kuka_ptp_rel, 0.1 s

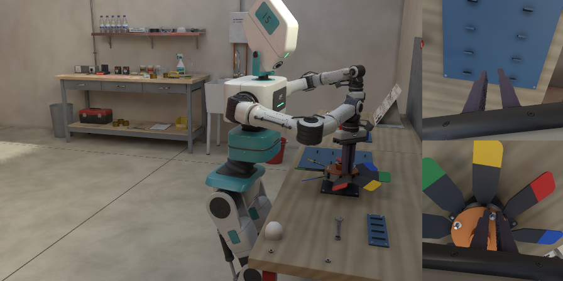R joints 82 21 -79 96 -97 99 114, 446 -53 96, 0 0 -100, -65 -76 0, 13. L joints 97 74 -81 105 -84 105 -126, 410 400 187, 1 0 -100, -39 92 0, 22. Torso joints 352. Base. Camera 615 -1723 651, -40 88 -26, 91 42 -1

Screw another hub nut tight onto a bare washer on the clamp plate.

R: PTP_REL {A1 0.00, A2 0.03, A3 -0.01, A4 0.07, A5 -0.03, A6 -0.03, A7 -0.14}
R: GRIP(23.3)
